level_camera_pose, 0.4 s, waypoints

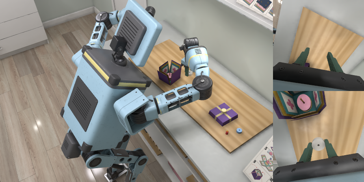R 229 1133 1295, 0 100 1, 73 -1 68, 39. L 9 1094 1600, 2 100 1, 73 -1 69, 57. Base. Camera 1267, -6 70 71, 100 8 0
R557783574500600501573499568039 L502774650502600501573499569057 B500500500

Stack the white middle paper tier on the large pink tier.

R530786595500600501573499568036 L502774650502600500573499569057
